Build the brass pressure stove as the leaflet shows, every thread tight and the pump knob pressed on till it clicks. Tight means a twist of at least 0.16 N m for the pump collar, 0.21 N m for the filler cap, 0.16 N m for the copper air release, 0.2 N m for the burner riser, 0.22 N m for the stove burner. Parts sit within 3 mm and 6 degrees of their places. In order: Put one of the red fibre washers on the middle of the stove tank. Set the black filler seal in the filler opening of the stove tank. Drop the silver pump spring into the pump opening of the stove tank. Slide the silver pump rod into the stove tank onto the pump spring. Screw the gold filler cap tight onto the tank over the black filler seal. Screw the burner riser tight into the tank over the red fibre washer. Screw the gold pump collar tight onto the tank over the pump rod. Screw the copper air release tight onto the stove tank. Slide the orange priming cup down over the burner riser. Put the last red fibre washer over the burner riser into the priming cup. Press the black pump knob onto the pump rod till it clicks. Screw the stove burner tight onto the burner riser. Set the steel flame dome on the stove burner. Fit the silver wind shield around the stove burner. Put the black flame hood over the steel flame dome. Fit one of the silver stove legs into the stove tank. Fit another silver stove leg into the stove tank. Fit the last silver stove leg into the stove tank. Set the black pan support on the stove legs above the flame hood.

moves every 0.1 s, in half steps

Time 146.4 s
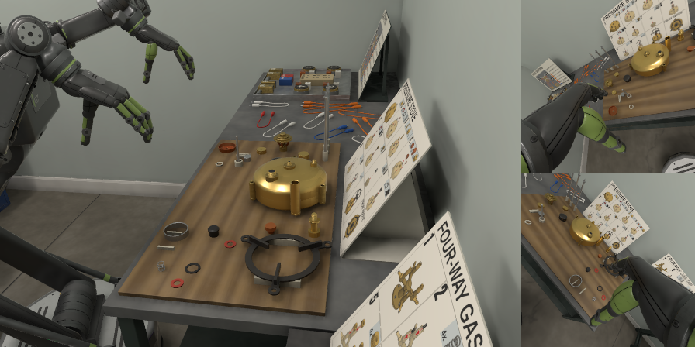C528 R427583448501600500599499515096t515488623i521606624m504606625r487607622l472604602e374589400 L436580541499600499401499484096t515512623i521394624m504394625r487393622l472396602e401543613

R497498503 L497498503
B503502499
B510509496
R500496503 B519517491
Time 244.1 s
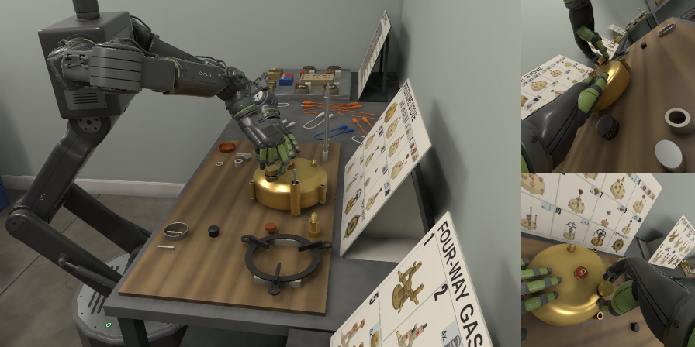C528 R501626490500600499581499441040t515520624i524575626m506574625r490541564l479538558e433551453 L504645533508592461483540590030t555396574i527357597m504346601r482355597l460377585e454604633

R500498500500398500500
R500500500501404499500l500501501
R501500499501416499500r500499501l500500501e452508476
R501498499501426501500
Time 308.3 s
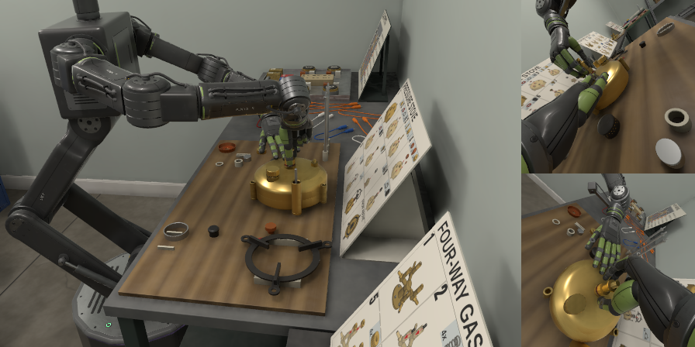C528 R513624499500600502512498599034t515522624i524571625m506571625r490540566l479539559e442570460 L504645533506593464483537591030t555396574i527355594m504346601r482355597l460377585e455602634

Rt500505500i500495500m500494500 Li500502503
Rt500511500i500489500m500488500
Rt500511500i500489500
Rt500503500i500496500 Li500499500
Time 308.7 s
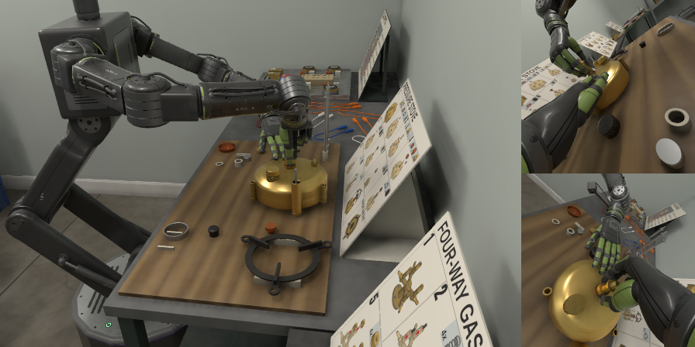C528 R513624499500600501512499599021t515528625i524564626m506563627r490540566l479539559e442570460 L504645533506593464483537591030t555396574i527357596m504346601r482355597l460377585e455602634

Rt501507498i499498499m500497498 Lr501501502
Rt502516495i498494498m499493496r500500497l500500498 Li500501501
R499500499499506501500t502523491i498490496m499490494 Li500501501
R500500500499542501500t502522492r500500497l501500497 Lr501502502
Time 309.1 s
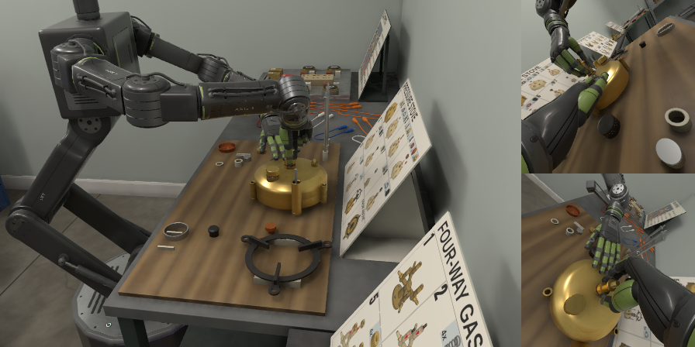C528 R513624499500600501514499599019t515529624i523565625m506562625r490540564l479539558e442570460 L504645534506593464483537591030t555396574i527356596m504346601r483355598l460377585e455602634

R500498500499580499500t502522492i499488496m500488495r500500497 Lr501503503
R497496500500590497500m500489496l501501497e440470450 Li500501501r500503502
R499498501501582499500r500500497 Lr500501501
R500498500500576500500 Lr500501501
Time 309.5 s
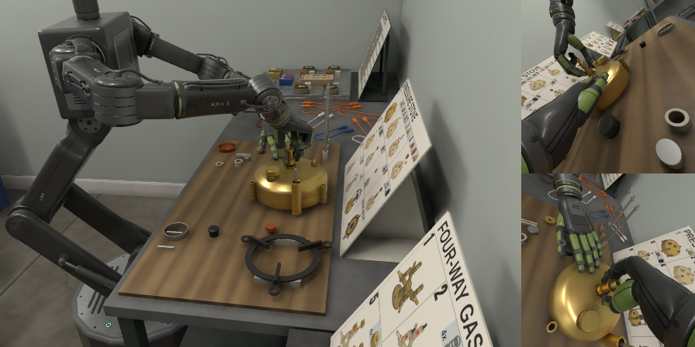C528 R513624499500600500567499574019t514530624i525564625m506562625r490540560l479540554e432565451 L504645533507593464483537591030t555396574i527356596m504346601r482355597l460377585e455602634

R499498501500572500500t504522493r500501497l500500498
R500498503500572500500
R500498503500572500500e503478503
R500498503500576500500r500501498l500501499 Li500501501
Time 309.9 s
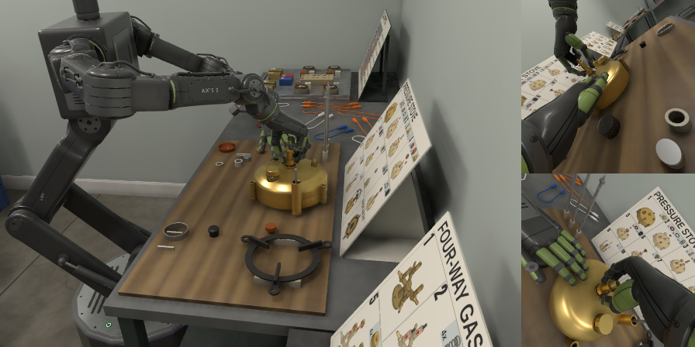C528 R512624499501600500597499524019t514529624i525564625m506562625r490541558l479540552e429561449 L504645533506593464483537591030t555396574i527356596m504346601r482355597l460377585e455602634

R500498503500580500500
R501498501500584500500
R503498503500596500500t505523493i497489497r499501499l500501499e552496538
R503498503500606500500
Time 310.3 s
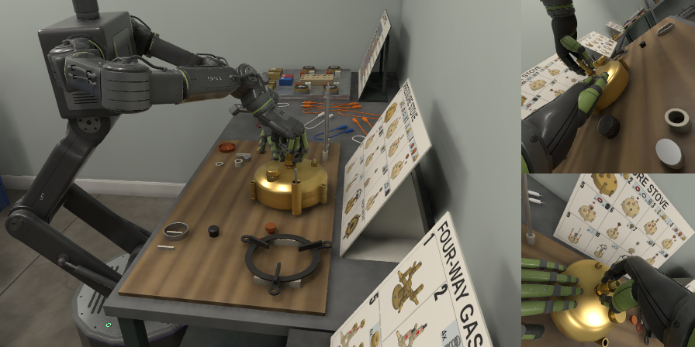C528 R513624500501600500591499459019t514529624i524563625m506561625r490542556l478541551e435560454 L504644533507593464483537591030t555396574i527357597m504346601r482355597l460377585e455602634

R503498503499610501500e575496569
R503498503499612501500
R501498501499612501500 Li501501502
R503498503499612501500e563512580 Lm502529523
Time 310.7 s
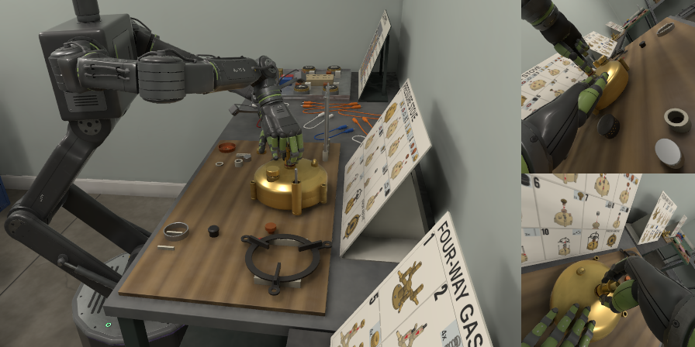C528 R513624500501600500533500406019t513528624i523562625m506561625r489542556l478542551e449561468 L504645534506593464483537591030t555396574i527356597m504346601r482355597l460377585e456603634

R501500501499612501500e557500586 Le502480483
R501500501499612501500t507525492i499491497r500501500e549480589 Li500501501e506486487
R501500501500612503500e542474591
R503498500500612503500e535484590
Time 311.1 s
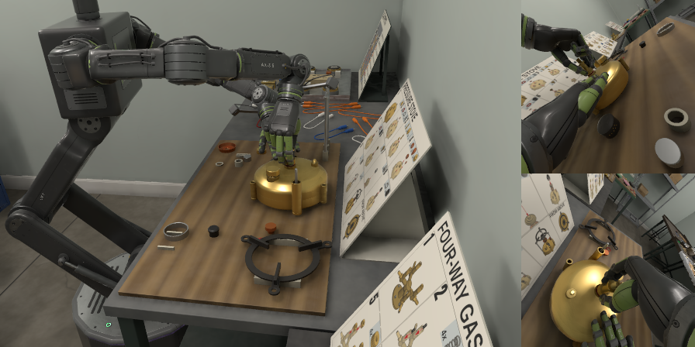C528 R514624500500600499453499412019t513529624i524563625m506561625r490543556l478542551e460558486 L504645534506593464483537591030t555396574i527356596m504346601r482355597l460377585e455602634

R504498498500610500500 Li500501500
R504498498500602500500
R501498499500564500500 Li500502501
R501498499500524500500t508523492i498489496m500488495 Li499502502
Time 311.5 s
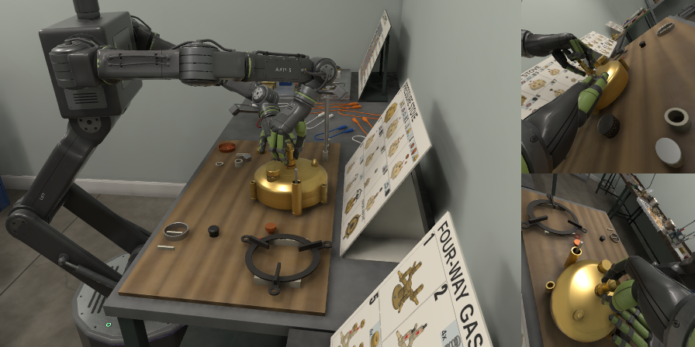C528 R514624500499600499413499451019t513530624i524564625m506563626r490543556l478542551e464563499 L504645534506593464483537591030t555396574i527357596m504346601r482355597l460377585e455601634

Li499502503
Lm501530523
R499500499500500500500
Li500501502r500502502
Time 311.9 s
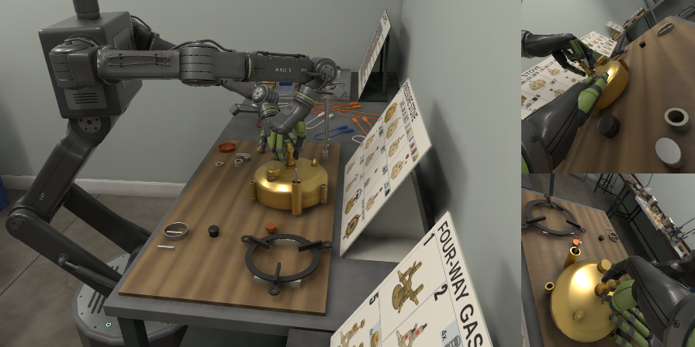C528 R514624500499600498412498452019t515530624i524564625m506562626r490543556l478542551e464563499 L504645534506593464483537591030t555396574i527357597m504346601r482355597l460377585e455601634

hold
hold
R501500496503496500500t506520494i498489497m499490496 Li500501501r500502503
R501500496503484500500t503508498i499496499m500496499 Lm502530523
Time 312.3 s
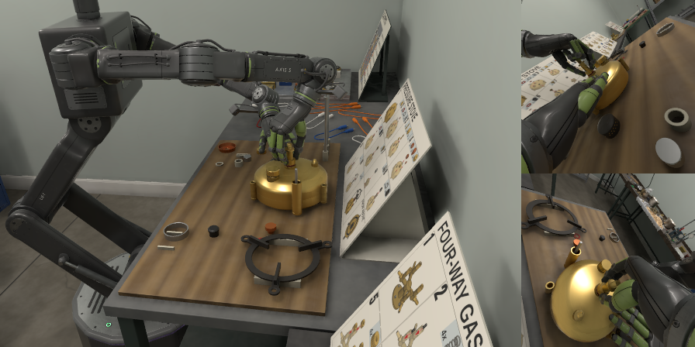C528 R514624500500600498414499450019t515530624i524564625m506562626r490543556l478542551e464563499 L504645534506593464483537591030t555396574i527356597m504346601r482355598l460377585e455601634

R503500497503448500500t500499500i500501500m500501500
R501500496501412501500t500497500i500502500m501503500e486462453 Li500501500r500501502
R501500496501394501500t500495500i500504500m501504500 Lr500501501
R500500500501390501500t501494500i500506500m500507499r500498503l500499503 Li499502501r500502502
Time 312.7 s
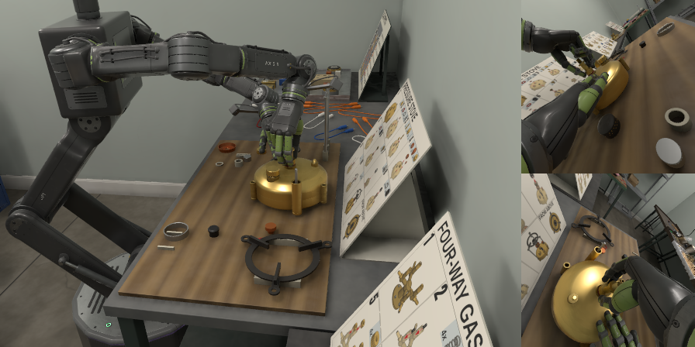C528 R515624500500600499461499408027t515525624i524568625m506567626r490543556l478542551e461556489 L504645534506593464483537591030t555396574i527357596m505346601r483355598l460377585e455601634

R499498501501390501500t500495500i500504500m500507499r500497504e467462435 Li499502503
R497498500500390500500t500498500m500504500r500498506l501498506 Li499501501r500501501
R497498500500392500500m500501500 Li500501502
R499498501500394500500m500499500l500500503e449484428
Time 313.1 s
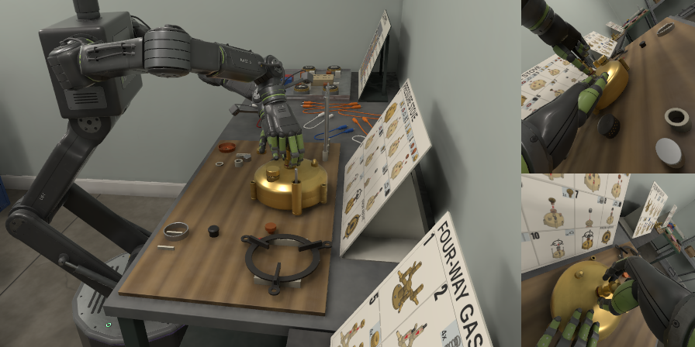C528 R514624500501600499540499408035t515522624i524571625m506572625r490540563l479539557e453550474 L504645534506593464483537591030t555396574i527357597m505346601r483355597l460377585e455601634

R499500501499392501500r500500502l500500502 Li500502502
R497500503500392500500r500500502e436496427 Li500502502m501530523r500502502
R497500500501392501500r500500502
R499498499501394501500r500500502l501500501e436506440
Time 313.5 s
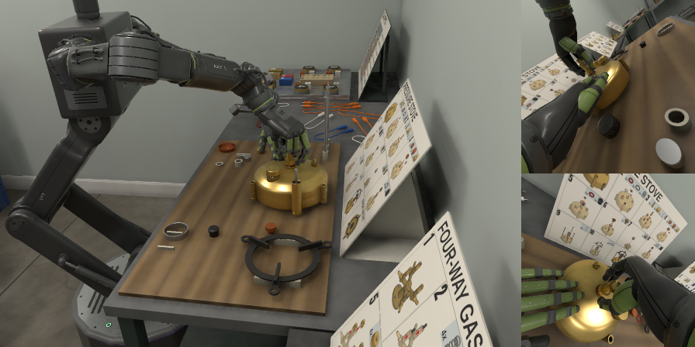C528 R513624500500600499590499457034t515522624i524571625m506571625r490540565l478539559e440549459 L504645534506593464483537591030t555396574i527357597m505346601r482355597l460377585e455601634

R500498500501406499500
R500498500501420499500
R500500500501428501500
R501498499501434501500
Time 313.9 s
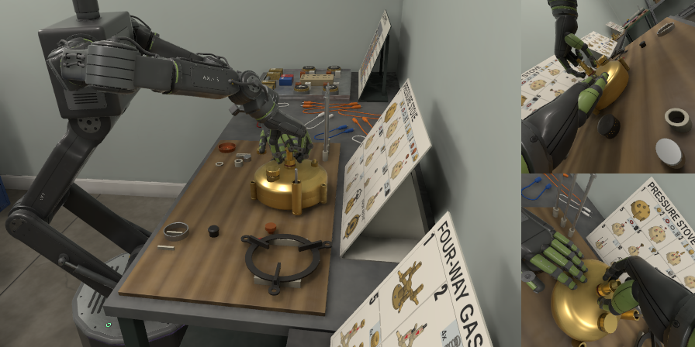C528 R512625500500600500598500519034t515522624i524571625m506571625r490540566l479539559e431551452 L504645534506593464483537591029t555396574i527357597m505346601r482355598l460377585e455601634

R501498499501438499500 Li500501501
R503498500501440499500e498536493
R501500499500438500500e504554496
R500500500500432500500e510564501 Li500501502
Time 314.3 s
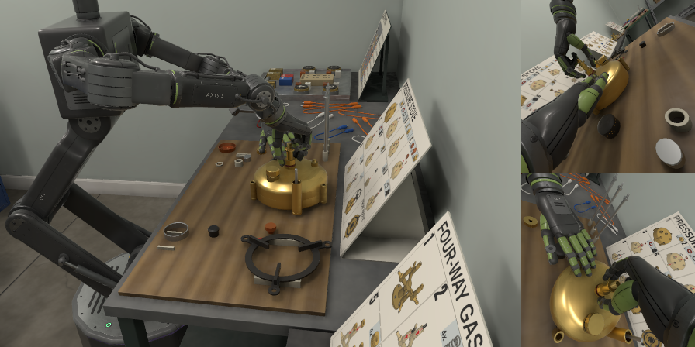C528 R513624499500600500576500565034t515522624i524571625m506571625r490540566l479539559e431558451 L504645534506593464483537591030t555396574i527357597m505346601r482355597l460377585e455601634

R499498501500426500500e521562513 Le506490487
R499498501500418500500 Lr500501501
R501498501500406500500 Li500500501
R502498504501416499500
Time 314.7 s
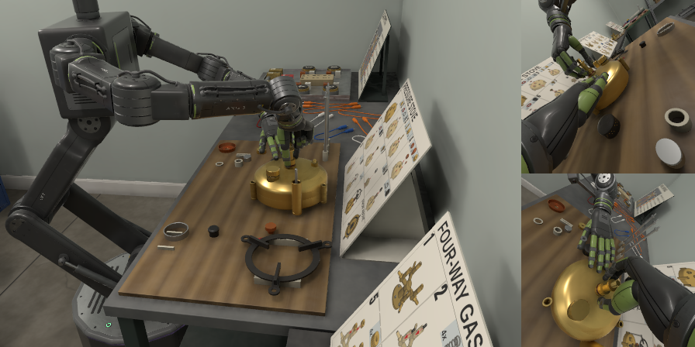C528 R513624499500600501523499597034t515522624i524571625m506571625r490540566l479539559e438568456 L504645534506593464483537591030t555396574i527356597m505346601r482355597l460377585e455601634

R499498504501456499500 Li500502502
R499498501
R499498499497498500500 Li500501500
hold
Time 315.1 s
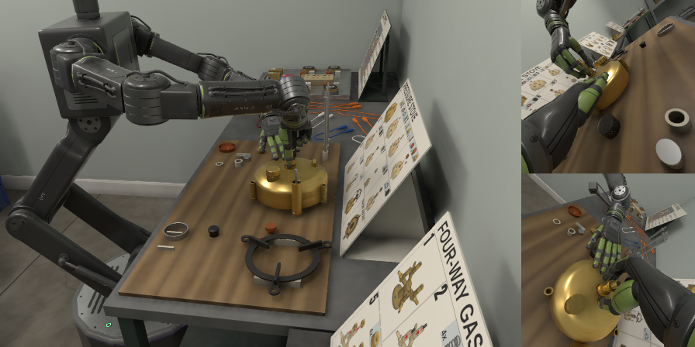C528 R513624499500600501511499599034t515522624i524571625m506571625r490540566l479539559e442569460 L504644533506593463483537591029t555396574i526357598m504346602r482355597l460377585e455601634

Lm501529522
Rt500511500i500489500m500489500 Li500500499
Rt500512500i500488500m500488500 Li500500499
Rt500504500i499497500m500497500 Li500500499
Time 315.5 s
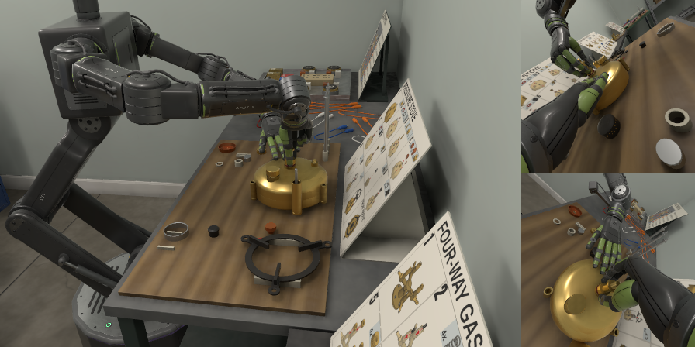C528 R513624499500600501511499599021t515528625i525564626m506564626r490540566l479539559e443569460 L504644533506593463483537591029t555396574i526357598m504346602r482355597l460377585e455601634

Rt501508497i499497498m500498498r500500499l500500499 Li500500498
R500500500t502517494i498493497m500495496r500500497l500500497 Li500500498m501528522
Rt503523492i498489496m499490495 Li501499497
R500498503500520500500t502521493r500500497l501500497 Li501498496
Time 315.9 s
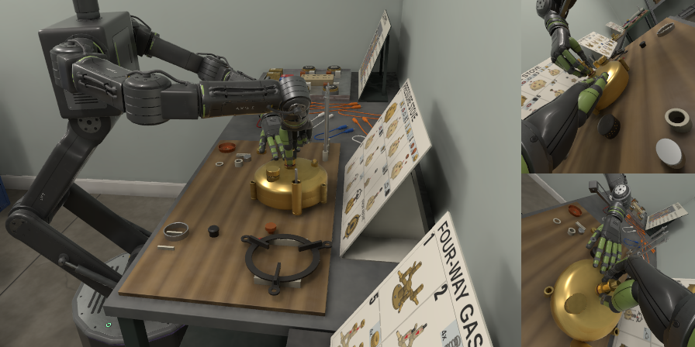C528 R513624498500600501511499599020t515530624i524565625m506564624r490540563l479539557e443569460 L504644533506593463483537591029t555396574i527357598m504346601r482355597l460377585e455601634

R500498503500560500500t502521493i498488496r500500497 Li501498495
R501496501499588499500m500491497l501501498e439478448 Li501497494
R500498500500586497500r500500497l500500498
R500498500501578499500 Li500501501
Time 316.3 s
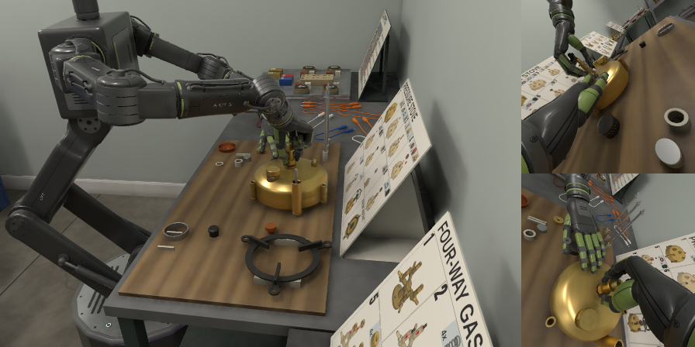C528 R513625499501600500565500576019t515530624i524564625m506564624r490540560l479540554e433566452 L504645534506593464483537591031t555396574i528354592m504346601r482355597l460377585e455601634

R501498501501574501500i498489497r500501497l500500498e475472483 Li499501503r500501502e508488485
R501498501500572500500
R501498501500570500500 Li499502503
R501498501500570500500r500501499l500501499e504480504 Li500502502r500502502
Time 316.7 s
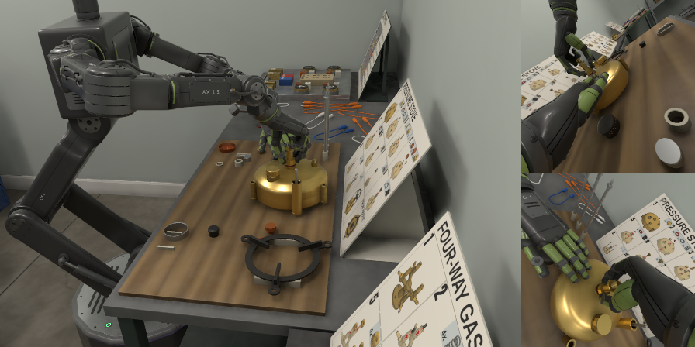C528 R512624500500600500594500533019t515530624i524564625m506564625r490541558l479540552e429561449 L504645534506593464483537591030t555396574i527356596m504346601r482355597l460377585e455601634

R501498501500574500500 Lr500503503
R501498501500578500500 Lr500502502
R503498500500586500500r500501499l500501499 Li500501501r500500501
R503498500500598500500e553492542 Li500501502r500501501
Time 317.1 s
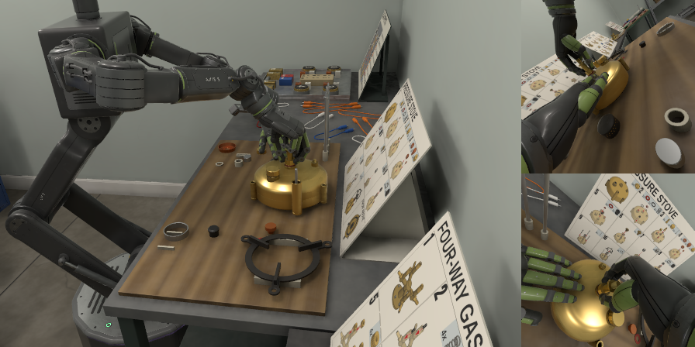C528 R513624500500600501596500474019t514529624i524564625m506563625r490542557l478541551e434559452 L504645534507593464483537591030t555396574i527356596m504346601r482355597l460377585e455601634

R503498500499608499500 Lr500500501
R503498500497610500500
R503498500499612501500e569504572
R501498499499612501500 Li500500501r500501501
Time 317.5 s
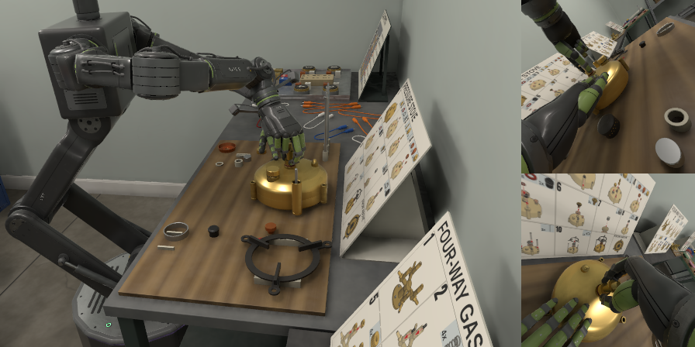C528 R513624501501600500548499412019t513529624i524563625m506563625r490542556l478542551e447559466 L504645534506593464483537591030t555396574i527356597m504346601r482355597l460377585e456601634

R501498499499612501500e557514577 Lr500502502
R500498500499612501500e552506583 Lr500501501
R499500499500612503500e546486587 Lr500501500
R499498499500612503500e538482587 Li500501501r500501501
